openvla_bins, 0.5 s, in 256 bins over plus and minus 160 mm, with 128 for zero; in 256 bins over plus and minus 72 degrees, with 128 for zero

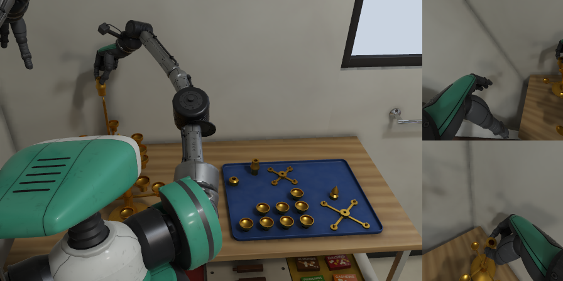R -357 -199 1309, -35 89 28, -64 -45 63, 9, tips 16 30 124, 16 64 125, 6 45 63, -10 43 56, -22 42 51. L -443 -196 920, -10 76 64, 75 48 -46, 96, tips 15 12 123, 21 -106 124, 4 -106 125, -13 -107 122, -28 -104 102. Base. Camera 967, 1 -81 -58

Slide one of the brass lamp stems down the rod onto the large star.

128 132 132 128 129 127 0 128 128 128 128 128 128 128 128 128 128 128 128 128 128 128 128 128 128 128 128 128 255 128 128 128 128 128 128 128 128 128 128 128 128 128 128 128 128 128 128
